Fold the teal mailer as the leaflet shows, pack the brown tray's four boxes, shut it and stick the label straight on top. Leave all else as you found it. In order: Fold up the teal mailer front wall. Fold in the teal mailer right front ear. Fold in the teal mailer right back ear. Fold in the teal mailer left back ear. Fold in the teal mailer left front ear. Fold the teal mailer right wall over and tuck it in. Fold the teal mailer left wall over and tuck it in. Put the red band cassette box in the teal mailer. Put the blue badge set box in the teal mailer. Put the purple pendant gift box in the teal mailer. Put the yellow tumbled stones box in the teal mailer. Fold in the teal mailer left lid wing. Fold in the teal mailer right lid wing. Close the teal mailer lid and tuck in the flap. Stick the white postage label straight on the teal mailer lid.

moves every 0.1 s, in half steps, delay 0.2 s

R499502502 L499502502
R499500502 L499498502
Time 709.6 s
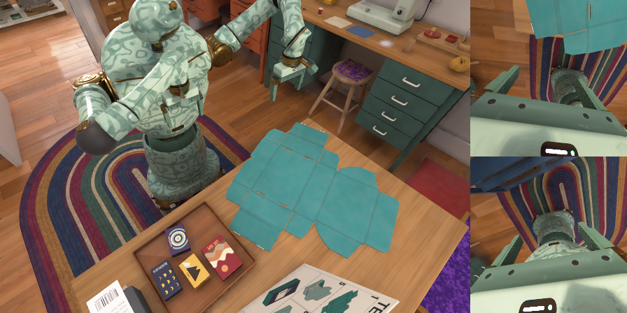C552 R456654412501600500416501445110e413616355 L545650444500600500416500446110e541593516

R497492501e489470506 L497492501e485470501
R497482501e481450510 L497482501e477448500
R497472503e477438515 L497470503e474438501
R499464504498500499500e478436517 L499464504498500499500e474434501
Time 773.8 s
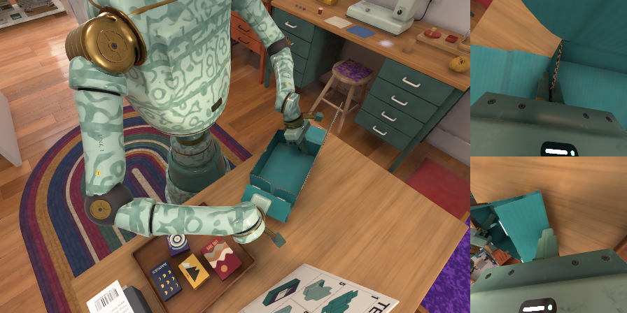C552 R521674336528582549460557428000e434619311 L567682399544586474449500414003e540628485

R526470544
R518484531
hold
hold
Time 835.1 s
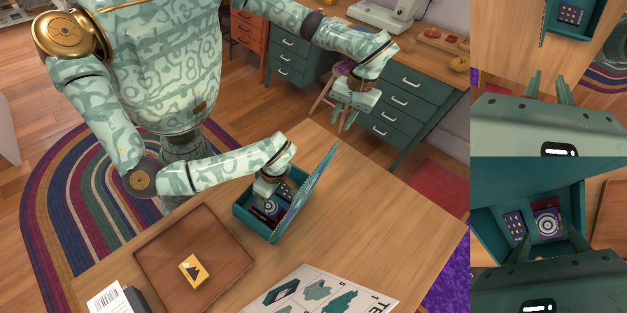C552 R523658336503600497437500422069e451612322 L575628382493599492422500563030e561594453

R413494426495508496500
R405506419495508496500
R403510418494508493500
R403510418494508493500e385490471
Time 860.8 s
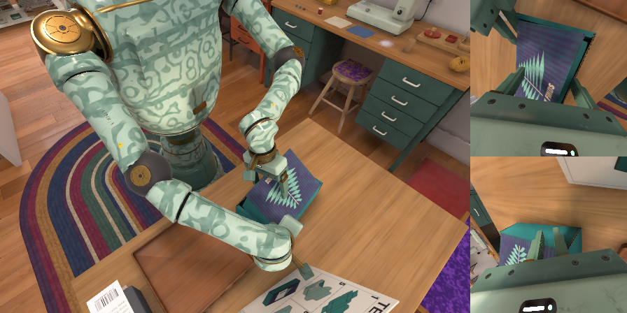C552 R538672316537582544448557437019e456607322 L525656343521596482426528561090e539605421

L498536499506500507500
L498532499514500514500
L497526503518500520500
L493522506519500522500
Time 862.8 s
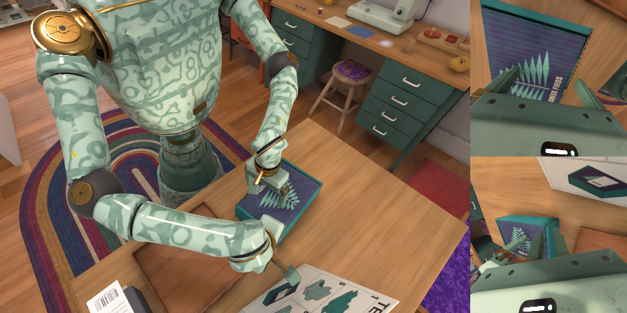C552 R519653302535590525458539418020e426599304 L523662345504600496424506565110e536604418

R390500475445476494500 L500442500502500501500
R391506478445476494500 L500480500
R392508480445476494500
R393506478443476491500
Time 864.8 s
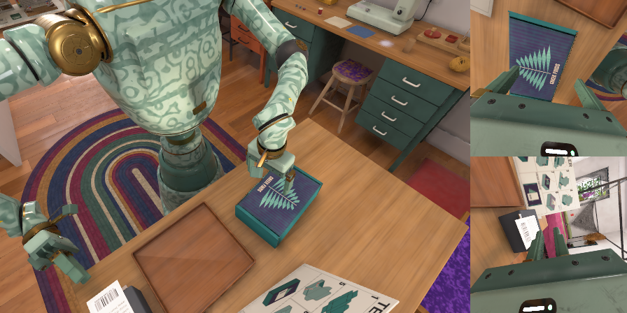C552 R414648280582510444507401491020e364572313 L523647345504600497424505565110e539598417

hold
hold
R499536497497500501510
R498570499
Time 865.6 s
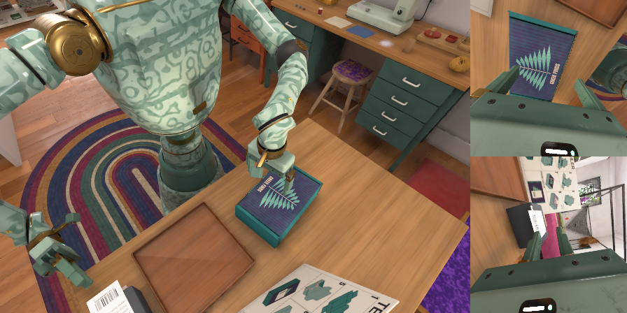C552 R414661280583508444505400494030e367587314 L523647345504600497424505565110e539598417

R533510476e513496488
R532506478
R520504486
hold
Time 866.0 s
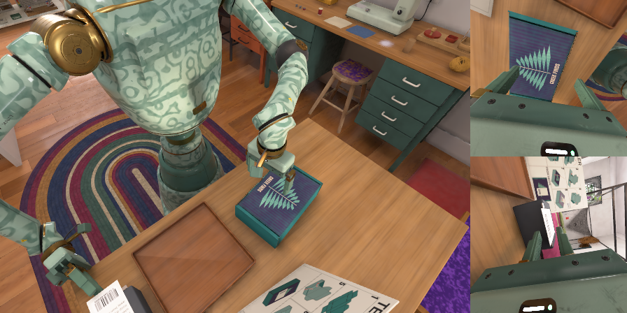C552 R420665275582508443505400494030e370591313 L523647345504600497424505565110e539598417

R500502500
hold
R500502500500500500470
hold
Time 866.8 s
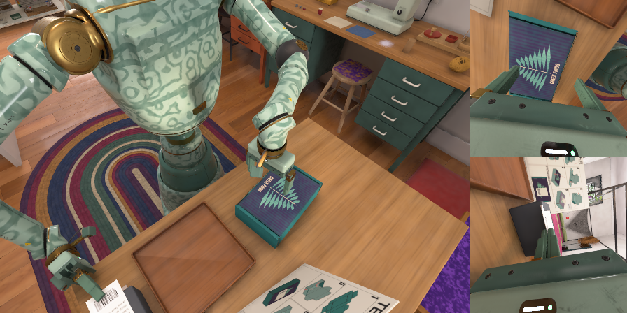C552 R422665274582508443505400494000e370591313 L523647345504600497424505565110e539598417

R497494503 L521496495497500501460
R494478504 L542488490493500502460
R488450508 L552484488491500501460
R491430512 L550486487493500502460
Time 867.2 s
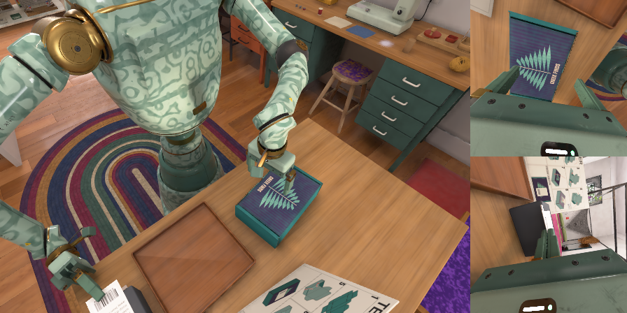C552 R421664274582508443506400494000e369589313 L526646345503600495424506565093e541598418

R507432520 L550486487493500502460
R531446531500498500500 L550486487490500503460
R569470550498496499500 L552486488490500503500
R599490566498494499500 L547488488493500502500
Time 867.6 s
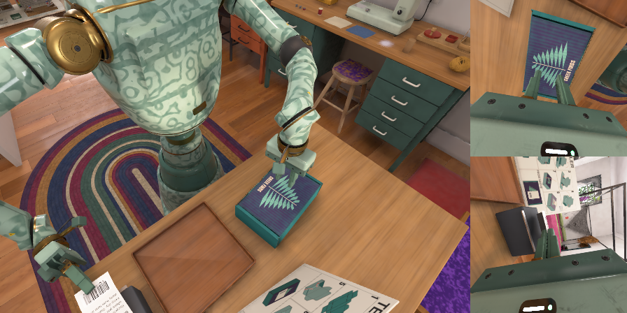C552 R421651278582509443506400494000e365575313 L536643342502599490424508565017e543596420

R615502574499492497500 L531494492
R621506576499492497500 L510498495498500499500
R623506577499494497500 L500500500
R622506579500494500500
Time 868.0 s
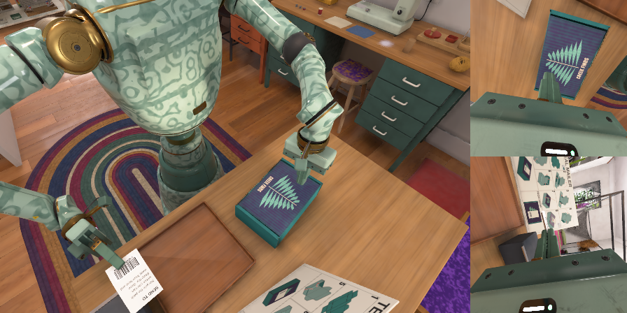C552 R442648291584507446505400495000e368582312 L544640340501599486424510564000e544595420

R620506578500494500500e545566494
R620504578500492500500
R621504576498492499500
R621506576498494499500
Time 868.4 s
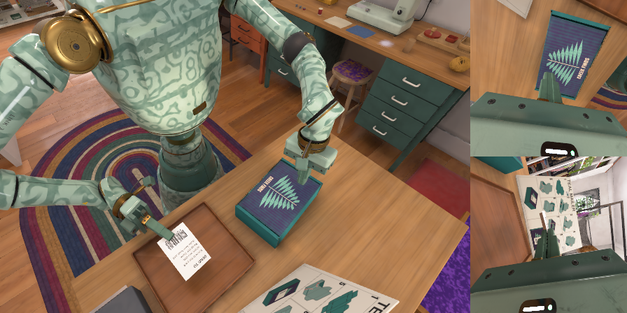C552 R467649308585507449505400495000e378598311 L544640340501599486424510564000e544595420

R620506578501494498500e585576513
R620506578501494498500e594570519
R619506575500494500500e598564524
R619506575500494500500e601560532
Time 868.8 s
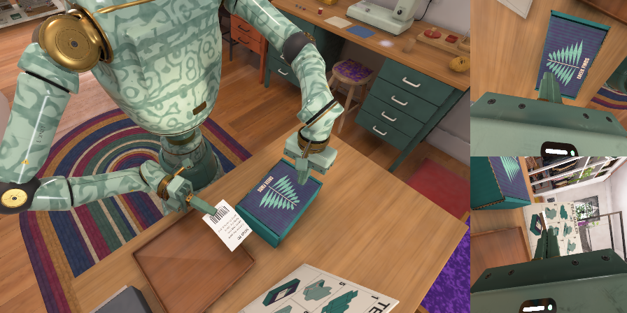C552 R493650325588505452504400496000e396615315 L544640340501599486424510564000e544594420

R621506576500494500500e605552540
R612506571500494500500e601540543
R570506546e565520527
R523504517
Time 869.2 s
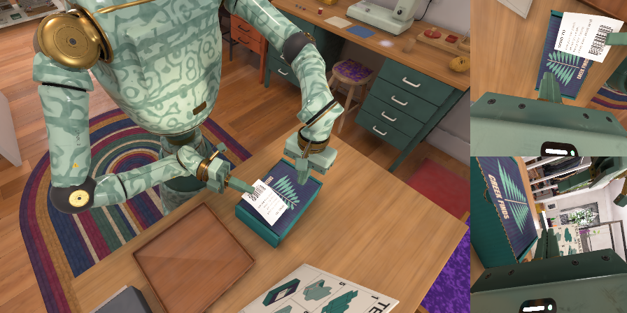C552 R518651341589505455504400497000e418627324 L544640340501599486424510564000e544594420

R499504502 L498502499
hold
hold
hold
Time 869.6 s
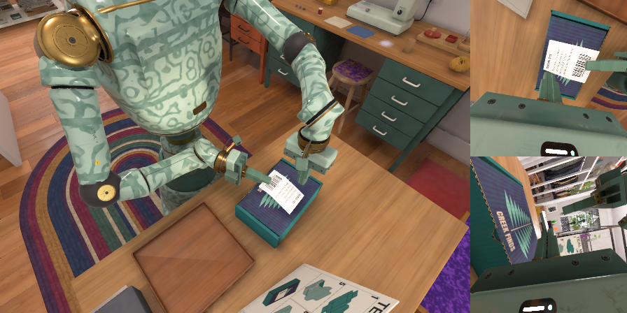C552 R524651345590505456504400497000e421628326 L544640340501599486424510564000e544595420

R496522500499502502500 L490520494
R490540503501504503500 L478538490
R490544505505504504500 L473548487
R494538504506502507500 L475548488498502499500
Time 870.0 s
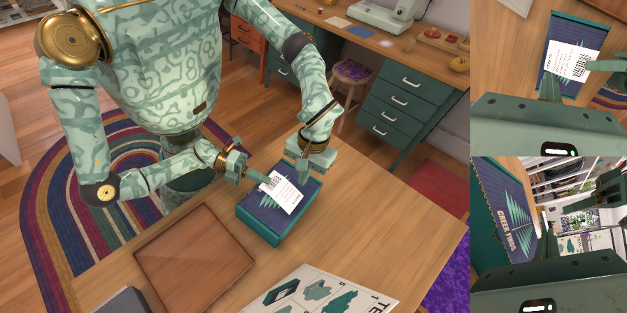C552 R523653345589506456505400497000e420629328 L543643339501599486424510564000e542596419

R497536503506500507500 L477552487
R497532503506500507500 L479556488
R497520503504500506500 L488560493500500500500
L494562498
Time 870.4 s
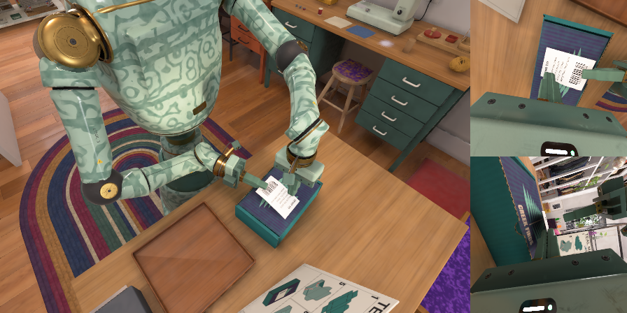C552 R522661346589511455509401493000e420631330 L538653337501599485425510565000e537601417

L500554500
L500540500
L500522500
hold
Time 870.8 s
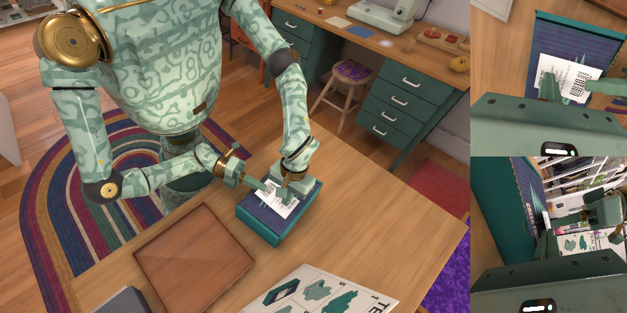C552 R522663346588513455511401492000e420631330 L537665336501599486425510565000e533604416

hold
R500496500500500500514
R497492501
R486490508
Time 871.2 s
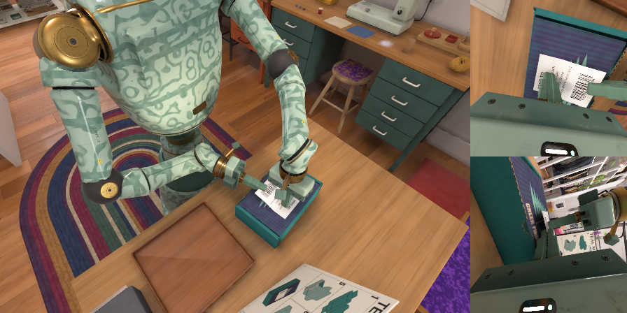C552 R522662346588513455511401492000e420631329 L537665336501599485425511565000e533604416

R473494513e481496493
R465494514e477496493
R460492510e469494490
R442482489504500501500e449480472
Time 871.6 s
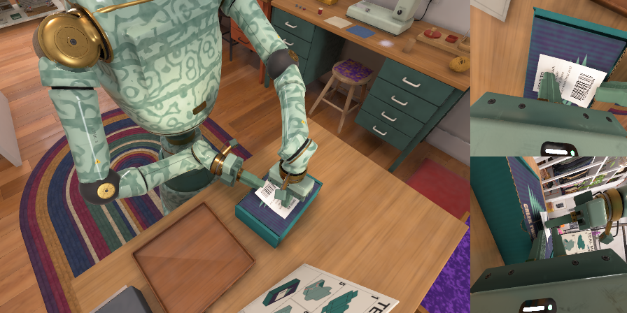C552 R518660348588514455511401492014e416630329 L537665336501599485425511565000e533604416

R427470461505500504500e428458453
R417464443506500507500e416440444
R421464442506500507500e421432448
R450478464
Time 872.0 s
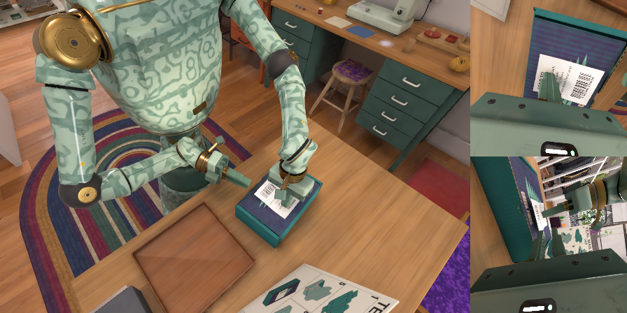C552 R505655343588517456513402489014e403623321 L537665336501599485425511565000e533604416

hold
hold
R503502499
hold
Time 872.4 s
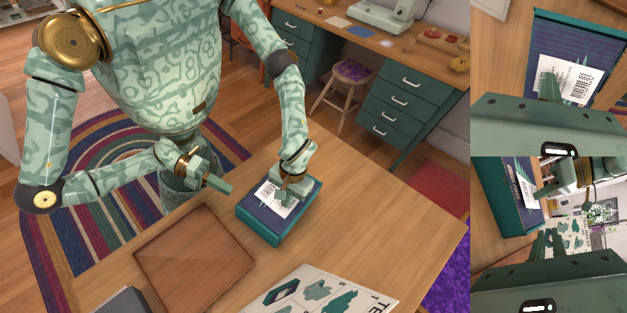C552 R496651337588520456516402487014e397617317 L537665336501599485425511565000e533604416

hold
L494498504
L486486510
L473488520
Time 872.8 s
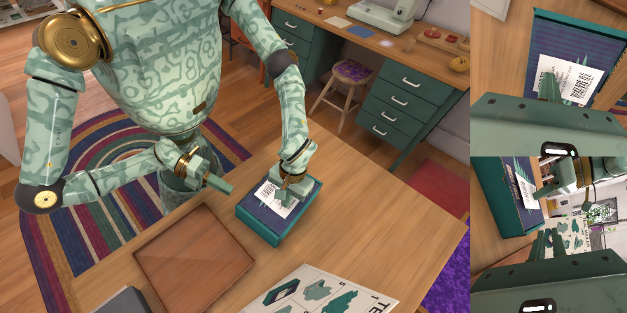C552 R497651337588520456516402487014e397617317 L536665336501599485425510565000e534605416

L468500528
L476520523
L491528507
L498522499
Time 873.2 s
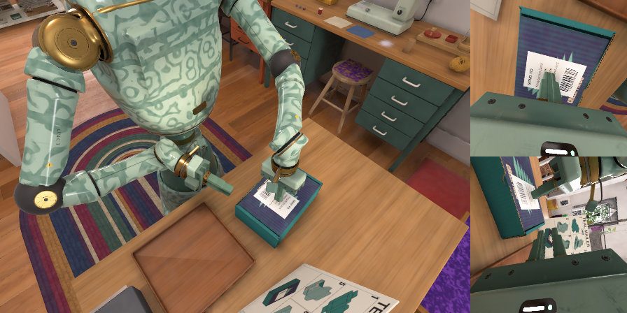C552 R497651337588520456516402487014e397617317 L531664341501599485425511565000e536607421

L500512500
L497500503
L491486507
L481482516
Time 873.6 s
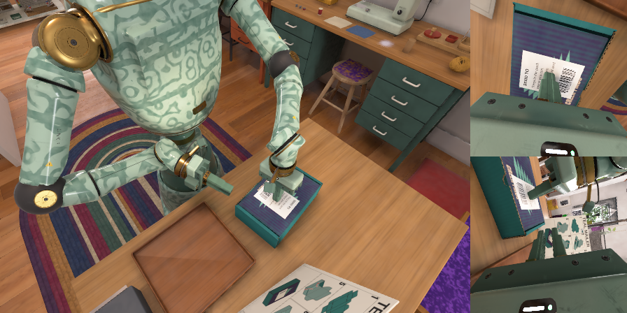C552 R497651337588520456516402487014e397617317 L531665341501599486425510565000e536608421

L474488524
L470504527
L474514522
L484524513
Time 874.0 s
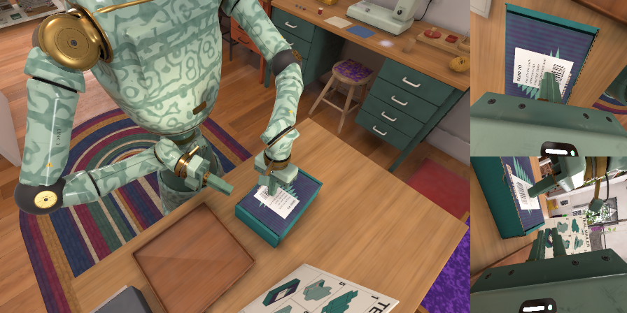C552 R497651337588520456516402487014e397617317 L526663345501599485425511565000e538609424

L493528506
L499522502
L500510500
L500490500
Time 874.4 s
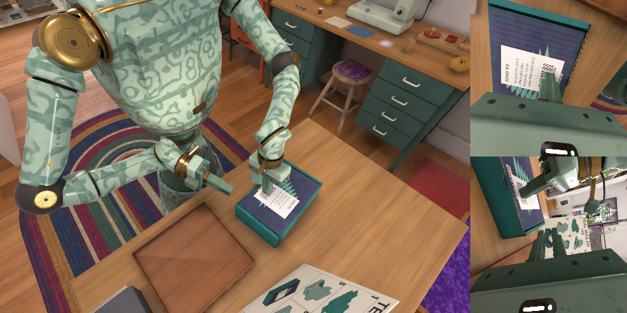C552 R496650337588520456516402487014e397617317 L524666347501599485425511565000e537611426

L500468500
L500468500
L500486500
hold
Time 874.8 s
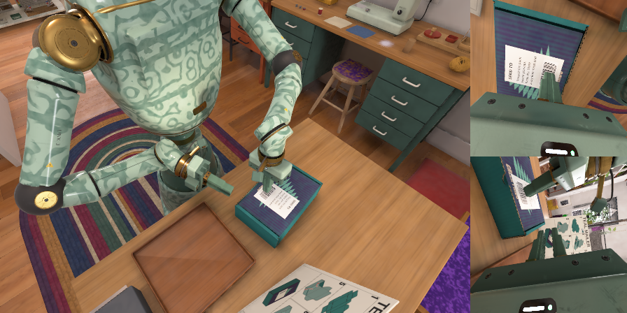C552 R497651337588520456516402487014e397617317 L524661347501599485425511565000e539609425

hold
R500502500500500500540 L502476501500500500540
R499502502500500500540 L507452505500500500540
R499502502500500500540 L521444517500500500540
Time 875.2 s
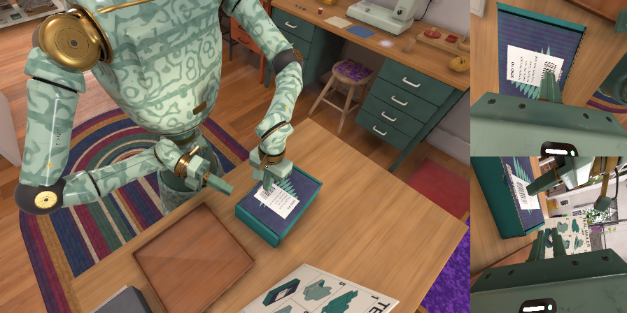C552 R497651337588520456516402487014e397617317 L524659347501599486425510565015e540608425

R500502500500500500517 L538452530500500500519
R500502500 L551454539
L560454544
L562452545
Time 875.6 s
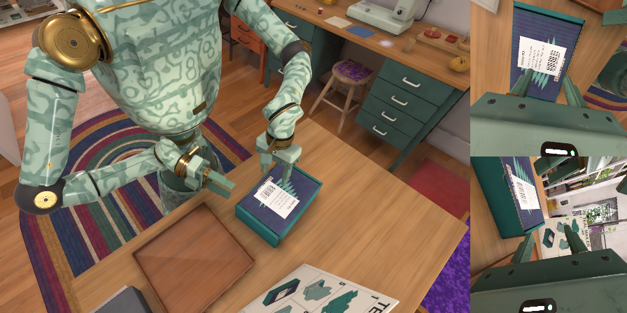C552 R497651337588520456516402487060e397617317 L531647352502599485425511565060e547603430

L559456542
L537474527
L515492512
L501502503502500501500
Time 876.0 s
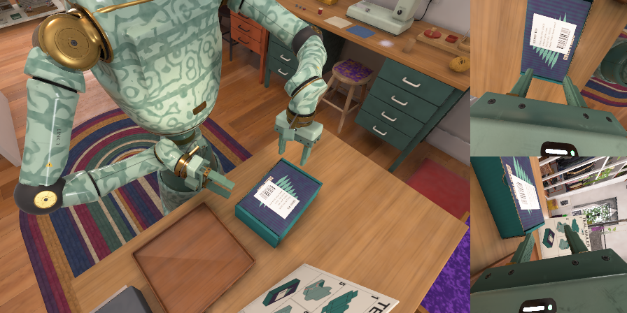C552 R497651337588520456516402487060e397617317 L542638361501599485425511565060e555598439

hold
hold
hold
hold
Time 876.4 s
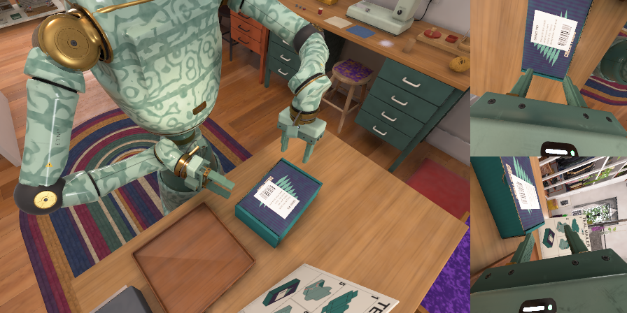C552 R497651337588520456516402487060e397617317 L542638361501599485425510565060e555598439

hold
hold
L500502500
hold
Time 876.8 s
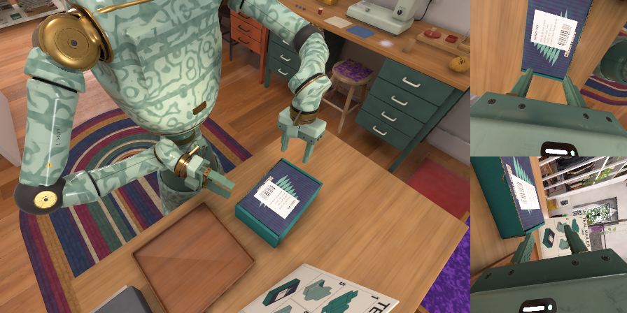C552 R497651337588520456516402487060e397617317 L542638361501599485425510565060e555597439

hold
hold
hold
hold
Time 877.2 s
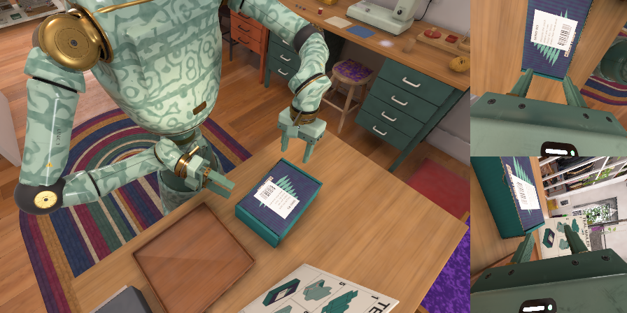C552 R497651337588520456516402487060e397617317 L542638361501599485425510565060e555597439

done
